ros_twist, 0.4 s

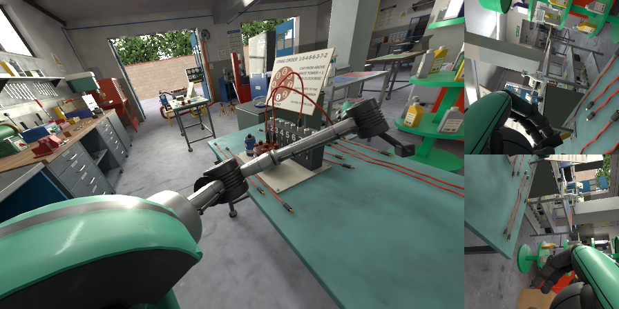R 447 -381 1138, 54 -30 -78, 56 82 8, 24, tips 15 27 124, 24 66 126, 6 66 126, -10 41 65, -22 39 59. L 715 245 992, 36 60 -72, -92 10 -38, 9, tips 15 -35 124, 24 -58 125, 6 -58 125, -10 -43 55, -22 -42 51. Base. Head 51 22. Camera 157 72 1241, 49 72 -49, 76 -63 -17

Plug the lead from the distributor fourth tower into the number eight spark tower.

right_twist: {linear: {x: 0.000, y: 0.000, z: 0.000}, angular: {x: 0.00, y: 0.00, z: 0.00}}
right_gripper: {position: 0.023}
right_thumb: {thumb_x: 0.000, thumb_y: 0.000, thumb_z: 0.000}
right_index: {index_x: 0.000, index_y: 0.000, index_z: 0.000}
right_middle: {middle_x: 0.000, middle_y: 0.000, middle_z: 0.000}
right_ring: {ring_x: 0.000, ring_y: 0.000, ring_z: 0.000}
right_little: {little_x: 0.000, little_y: 0.000, little_z: 0.000}
left_twist: {linear: {x: -0.031, y: 0.074, z: 0.078}, angular: {x: 0.67, y: -0.06, z: -0.74}}
left_gripper: {position: 0.000}
left_thumb: {thumb_x: 0.000, thumb_y: 0.000, thumb_z: 0.000}
left_index: {index_x: 0.000, index_y: 0.000, index_z: 0.000}
left_middle: {middle_x: 0.000, middle_y: 0.000, middle_z: 0.000}
left_ring: {ring_x: 0.000, ring_y: 0.000, ring_z: 0.000}
left_little: {little_x: 0.000, little_y: 0.000, little_z: 0.000}
cmd_vel: {linear: {x: 0.000, y: 0.000}, angular: {z: 0.000}}
head: {pan: 0.00, tilt: 0.00}
